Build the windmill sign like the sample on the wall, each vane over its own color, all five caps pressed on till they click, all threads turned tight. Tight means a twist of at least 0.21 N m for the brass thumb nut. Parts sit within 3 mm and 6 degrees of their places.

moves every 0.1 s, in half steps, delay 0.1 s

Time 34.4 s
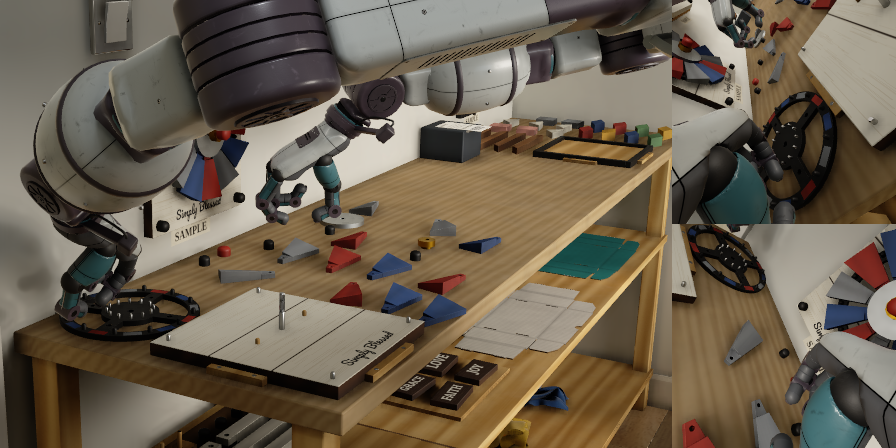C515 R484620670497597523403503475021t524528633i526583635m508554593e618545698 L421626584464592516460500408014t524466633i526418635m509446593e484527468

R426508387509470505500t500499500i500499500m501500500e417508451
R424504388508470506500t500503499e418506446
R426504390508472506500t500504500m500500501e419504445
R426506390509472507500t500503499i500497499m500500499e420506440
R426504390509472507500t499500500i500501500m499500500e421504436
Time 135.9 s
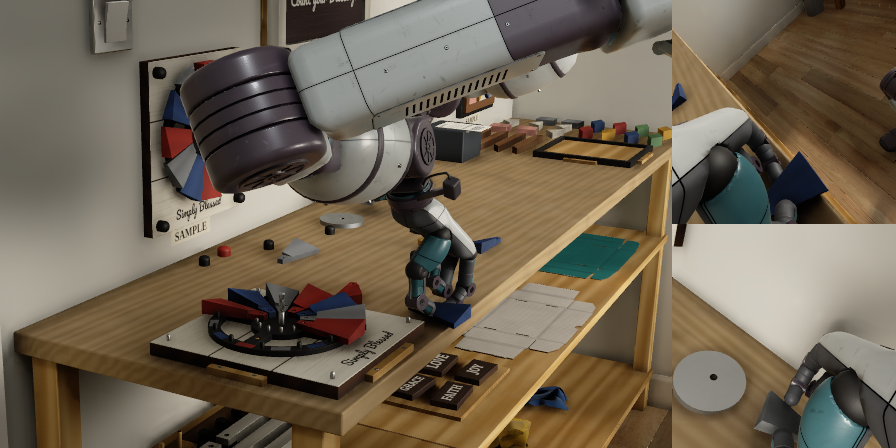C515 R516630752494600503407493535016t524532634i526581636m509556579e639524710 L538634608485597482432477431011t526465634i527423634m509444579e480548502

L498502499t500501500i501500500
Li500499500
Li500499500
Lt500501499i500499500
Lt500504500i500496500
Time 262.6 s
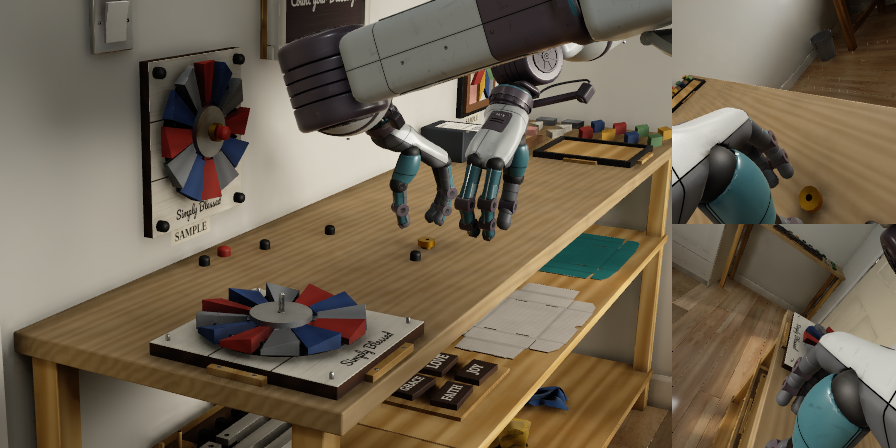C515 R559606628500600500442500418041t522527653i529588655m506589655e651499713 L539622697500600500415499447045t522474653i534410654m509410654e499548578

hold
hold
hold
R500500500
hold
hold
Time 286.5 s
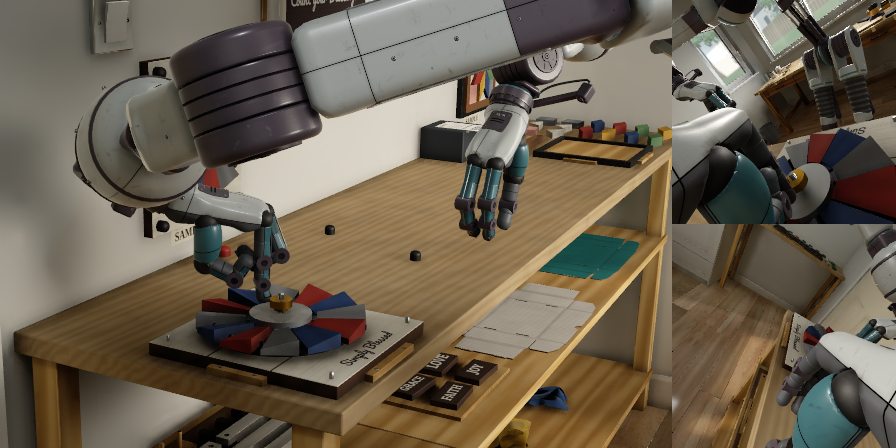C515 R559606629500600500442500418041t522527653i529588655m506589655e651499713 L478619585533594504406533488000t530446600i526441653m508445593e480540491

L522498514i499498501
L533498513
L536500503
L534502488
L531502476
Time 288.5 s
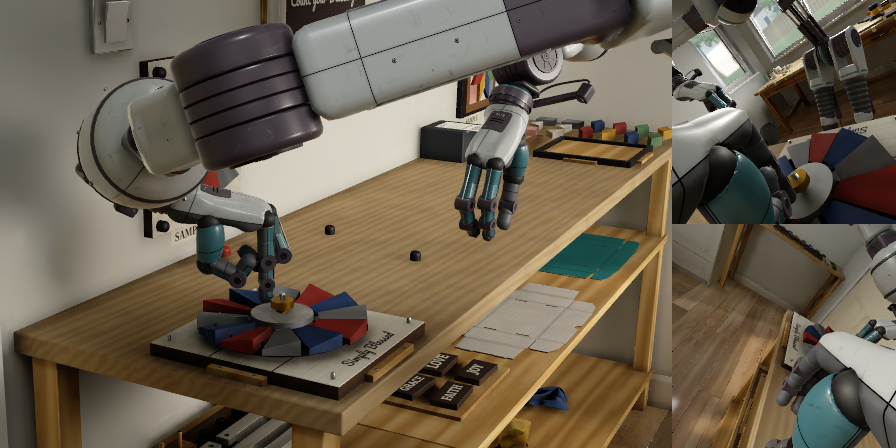C515 R559606629500600500442500418041t522527653i529588655m506589655e651499713 L479619586533594504406533488000t530445600i526440654m508445593e480541491

L533502500
L533502487i499499501
L531502476
L524504463i499496501
L510504455
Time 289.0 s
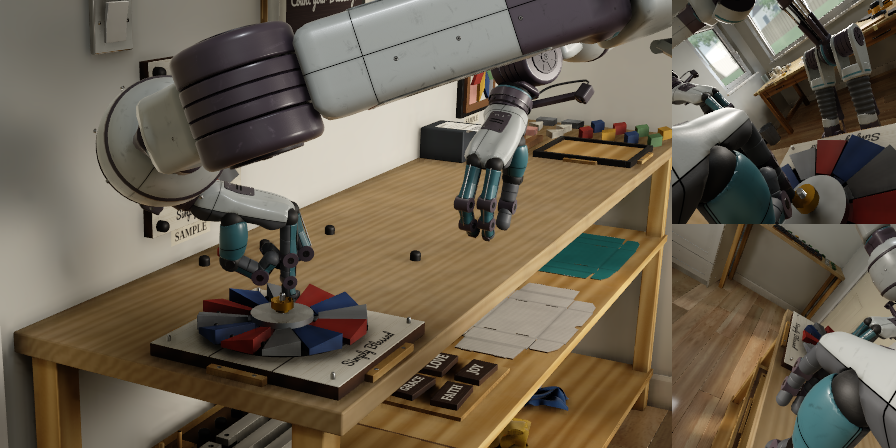C515 R559607629500600500442500418041t522527653i529588655m506589655e651499713 L487618587533594505406533488000t530446600i525438654m508445593e480540489

L491504455i500502499
L479504461i501505499
L468504473e500490490
L463504486i501505498e496492502
L463500502i500505498
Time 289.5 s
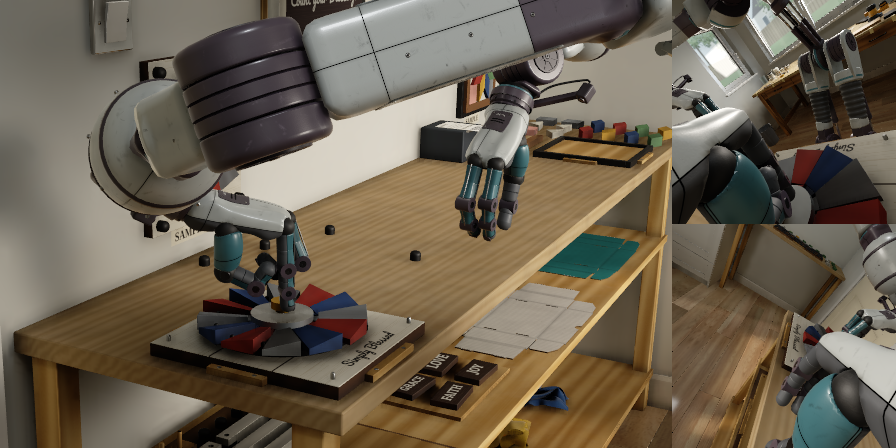C515 R559606628500600500442500418041t522527653i529588655m506589655e651499713 L484619577533594505406533488000t530445600i526438655m508445593e482539481

L467500510i500505498
L473498522
L480502525i500501500
L493502532i500499501
L503500532i500501500
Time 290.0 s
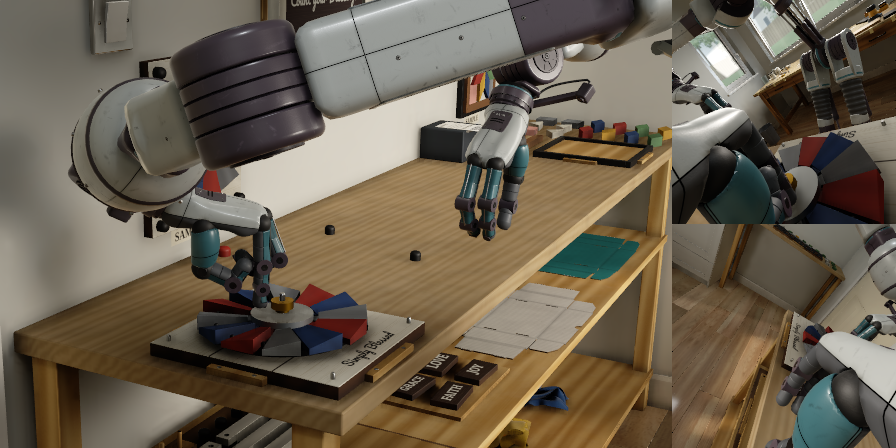C515 R559606629500600500442500418041t522527653i529588655m506589655e651499713 L477619582533594505407533488000t530445600i526442653m508445593e480540487

L515500529i500499500
L526502522
L531502512i500499500e500496497
L534500501i500501500
L533500487i499497502
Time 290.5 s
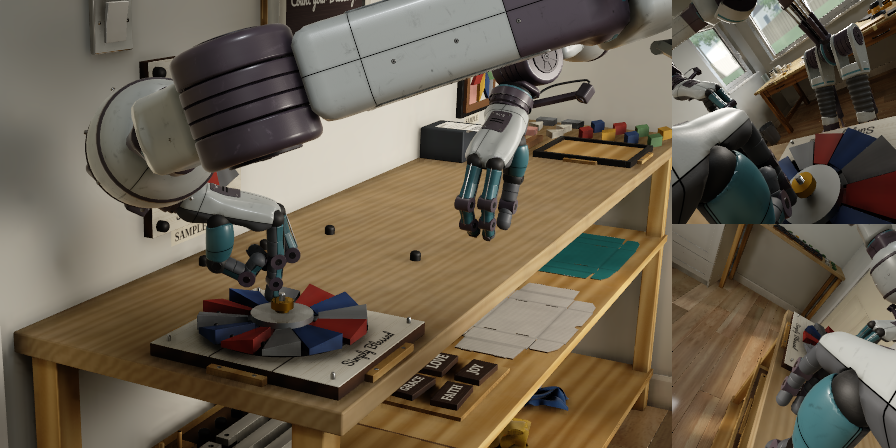C515 R559606629500600500442500418041t522527653i529588655m506589655e651499713 L482619588532595505406533488000t530445600i527445651m508445593e480541491

L531500476
L524502463i499496501
L510502455
L493500454
L478502463i501503499
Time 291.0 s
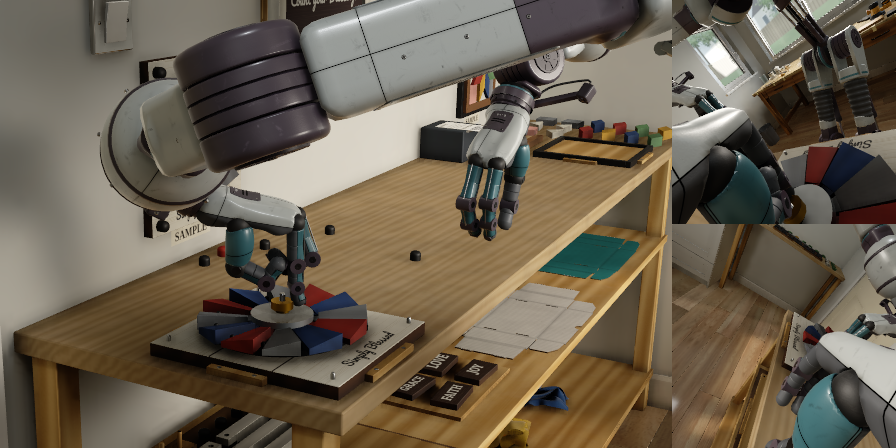C515 R560606629500600500442500418041t522527653i529588655m506589655e651499713 L488619582533594505406533488000t530445600i525435655m508445593e481540485

L467502474i501504499
L465502486i501504499
L476500494i500503499
Li500503499
Li500501500
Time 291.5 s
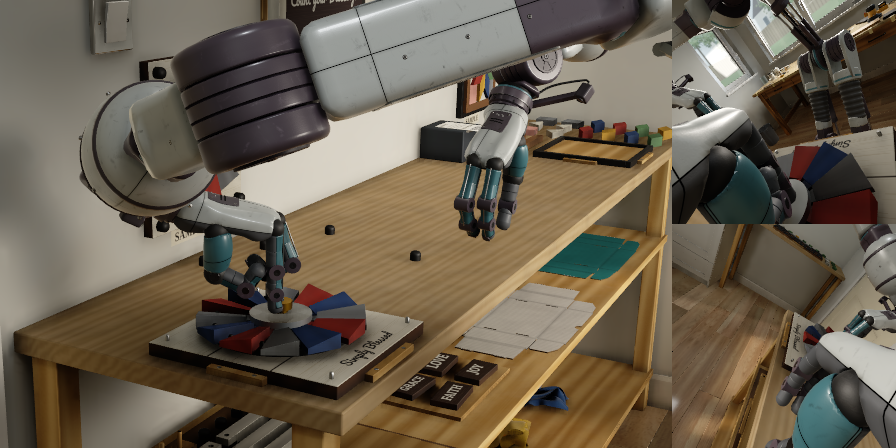C515 R559606629500600500442500418041t522527653i529588655m506589655e651499713 L482619577533594505407533488000t530445600i526440654m508445593e481539482

hold
L498500499
L486500505
L476500512e494496521
L476498522
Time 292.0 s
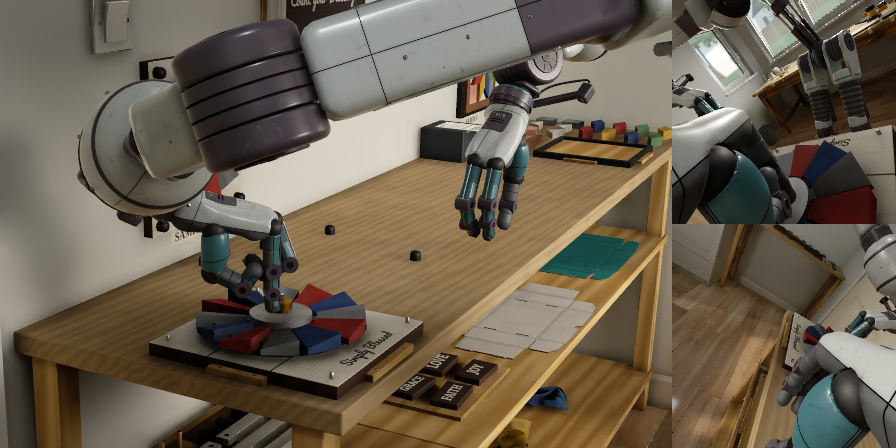C515 R559606628500600500442500418041t522527653i529588655m506589655e651499713 L480619578533594505406533488000t530446600i526440654m508445593e481539483

L481498528
L493502532
L504502534
L516500528
L526500522
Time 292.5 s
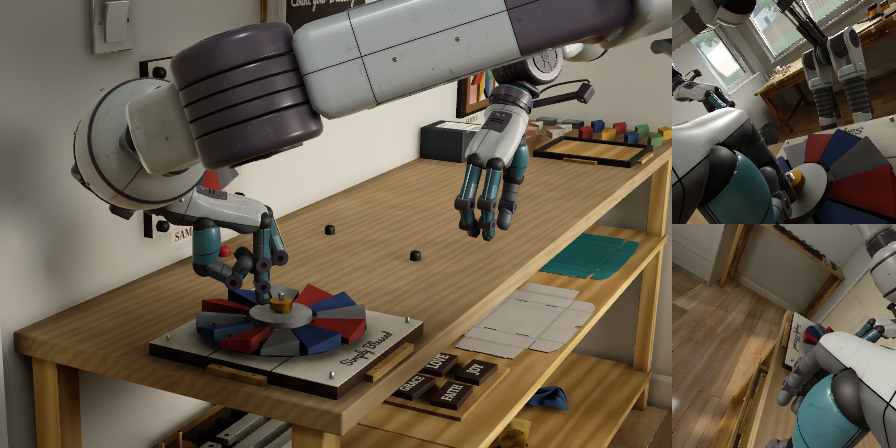C515 R559606629500600500442500418041t522527653i529588655m506589655e651499713 L478619585533594504406533488000t530446600i526440654m508445593e480540490

L531500512
L536502503i499498501
L534502488
L531502476i499497501e503490470
L522502462
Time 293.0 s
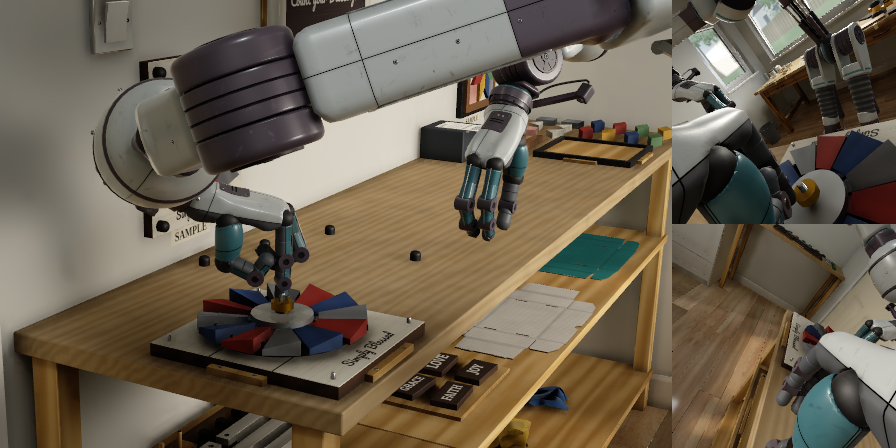C515 R559606629500600500442500418041t522527653i529588655m506589655e651499713 L485619588532594505406533488000t530446600i526440654m508445593e480541490

L509502456i500501500
L495500458
L481500465
L470500474i501506498
L465500486i501507498
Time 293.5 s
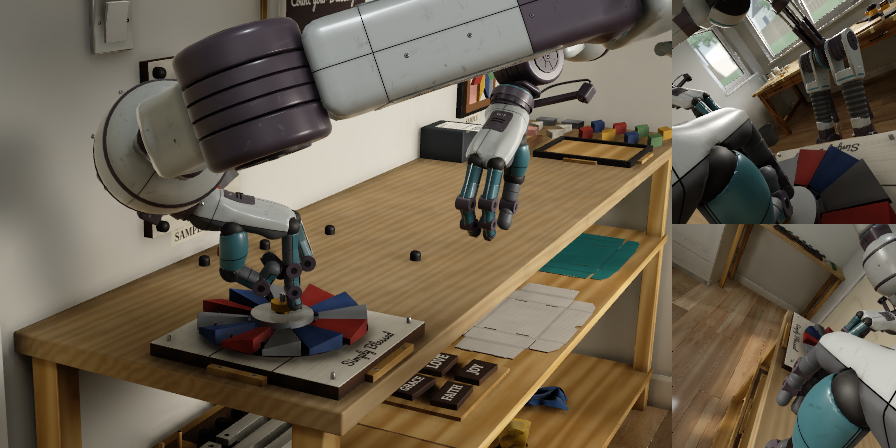C515 R559606628500600500442500418041t522527653i529588655m506589655e651499713 L486619578533594505406533488000t530445600i525435655m508445593e481539482

L463500499i501507498
L466500512
L474500520i500501500
L482500524i500499500e492500529
L489500517
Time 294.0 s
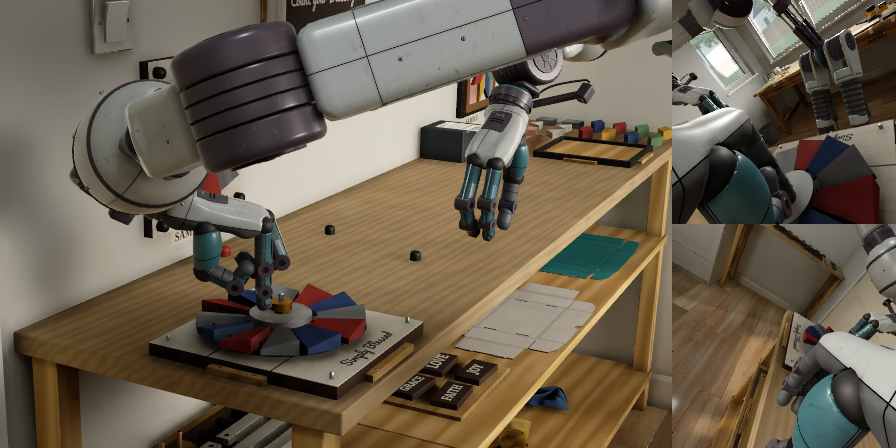C515 R559606629500600500442500418041t522527653i529588655m506589655e651499713 L478619580533594505407533488000t530446600i526440654m508445593e481540486

hold
L500502500i500499500
hold
L498496499
L491482498
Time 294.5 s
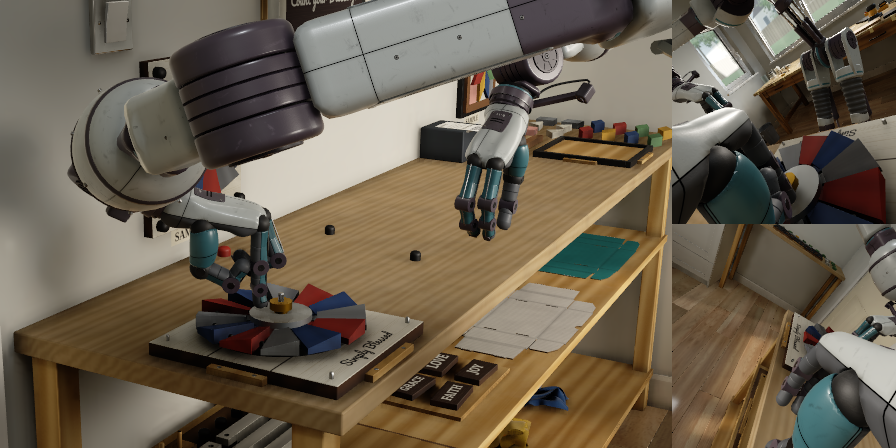C515 R559606628500600500442500418041t522527653i529588655m506589655e651499713 L477619582533594505406533488000t530446600i526441653m508445593e480540488

L486468499500496500500
L491460498499484504500
L504462495498468506500
L512474497497452510500
L516490495496440512500e523464404
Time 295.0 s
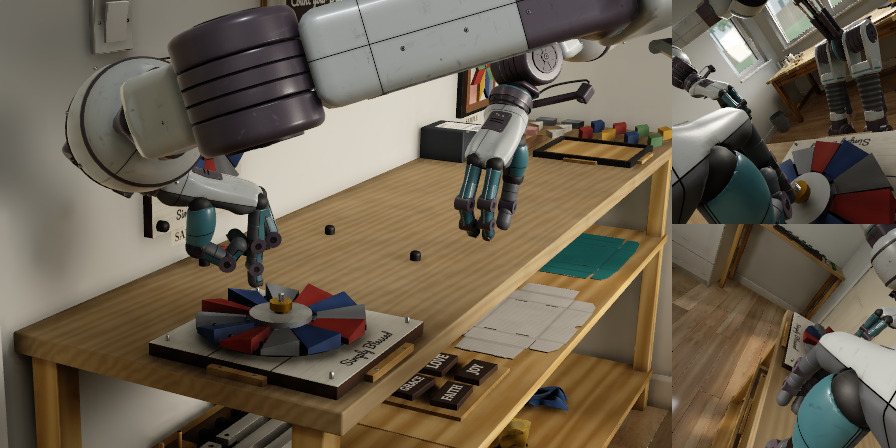C515 R559606629500600500442500418041t522527653i529588655m506589655e651499713 L476611582529595508408530474000t530446600i526441653m508445593e481536482

L518500496495432514500e529460401
L520500497493430512500e532460406
L518500499494432511500e534462417
L518502499493432509500
L518502499490434510500
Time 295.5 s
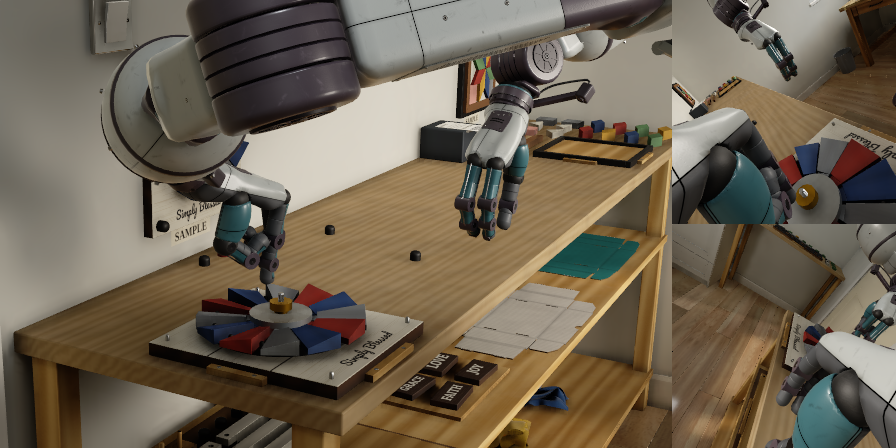C515 R559606629500600500442500418041t522527653i529588655m506589655e651499713 L479611581512599512435517426000t530446600i526441653m508445593e487527460

L517502501489436507500
L516500502491440505500
L513500503492446504500
L515500504492450504500
L513500503490452503500
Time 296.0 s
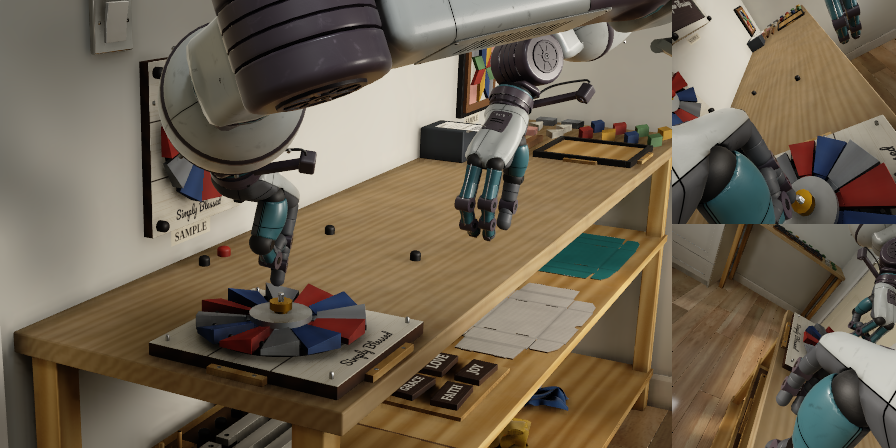C515 R559606629500600500442500418041t522527653i529588655m506589655e651499713 L483611581502600505481505402000t530446600i526441653m508445593e493520449

L510500503492458501500
L506500502496476502500
L502500501
hold
hold
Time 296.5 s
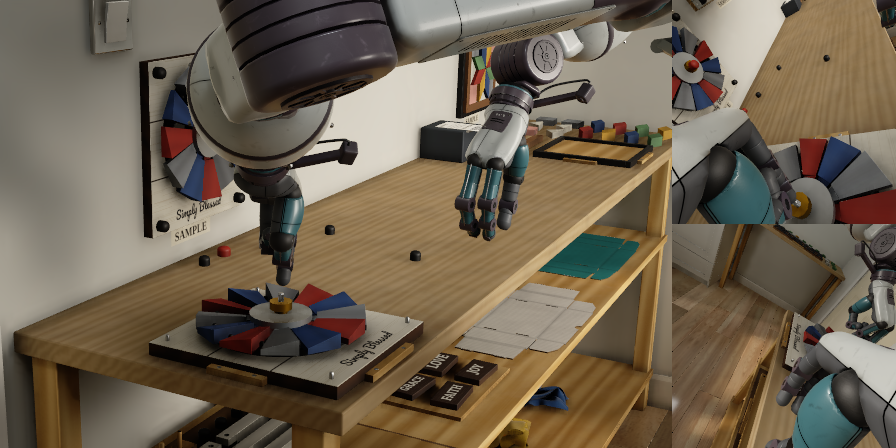C515 R559606629500600500442500418041t522527653i529588655m506589655e651499713 L484611582500600501504501400000t530446600i526441653m508445593e493520448

Lt500499500i499497501
Lt499499512i499485504m500500508
Lt497514540i500464506m499492531
Lt493546552i504445502m499462554
Lt494561538i505452498m501433550
L500500500500498500500t496551513i507471496m502440527
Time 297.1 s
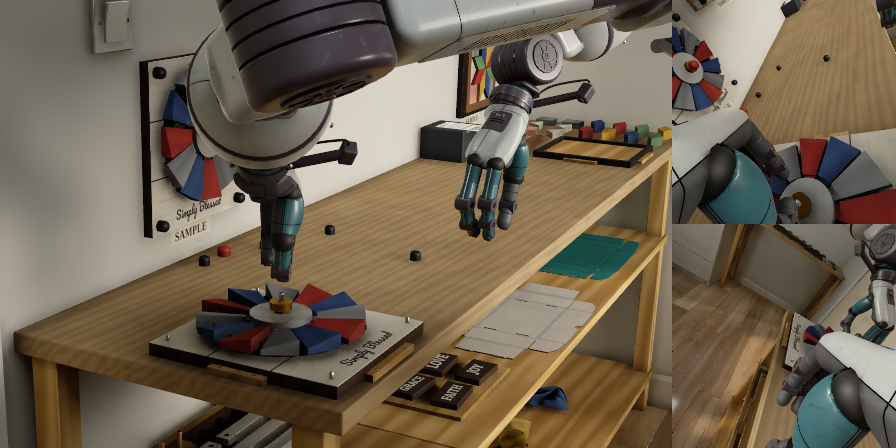C515 R559606629500600500442500418041t522527653i529588655m506589655e651499713 L484611582500600501504501400042t525472649i527395659m507425640e493520448

Lt498528498i505483496m501461506
Lt499512497m501483499
hold
Lm500497500
hold
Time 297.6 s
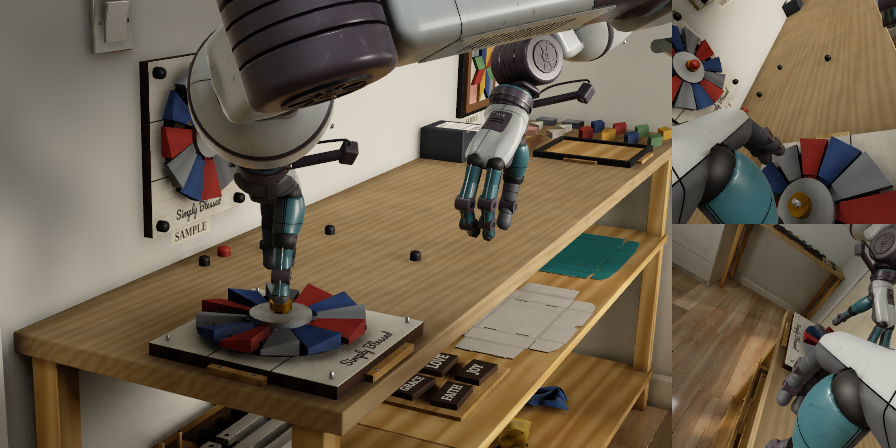C515 R559606629500600500442500418041t522527653i529588655m506589655e651499713 L484611582500600501505501400119t521514652i533370654m509369655e494520448

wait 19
L500502500t500491502i500506501m500504500
L500504500t500488502i500509501m500507500
Lt500486501i501511501m500510500
L503504500t500488500i501510500m500510500
L503504500t500490500i500510500m500511500
Lt500491500i500510500m500511500
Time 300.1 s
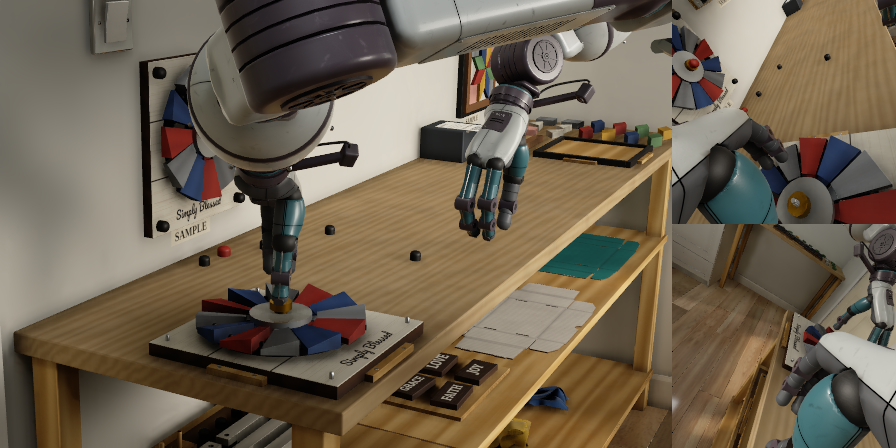C515 R559606629500600500442500418041t522527653i529588655m506589655e651499713 L485612582500600501505501400093t522497653i534385655m509381655e493520448

L500504500t500490500i500510500m500511500
Lt500489500i500511500m500511500
L500504500t500490500i500511500m500511500
L500504500t500491500i500511500m500511500
L503504500t500492500i500510500m500511500
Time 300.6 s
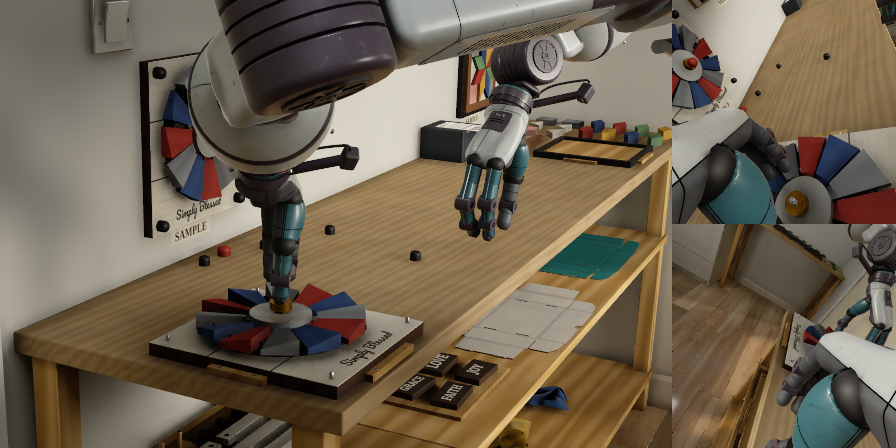C515 R559606629500600500442500418041t522527653i529588655m506589655e651499713 L485613582500600501505501400061t522482654i534402655m509399655e493520448

L503504500t500492500i500506500m500511500
Lt500498500i500505500m500505500
L500504500498500499500t500497500m500504500
L500504500t500499499i500503499
L500504500t500494499i500504499m500504499
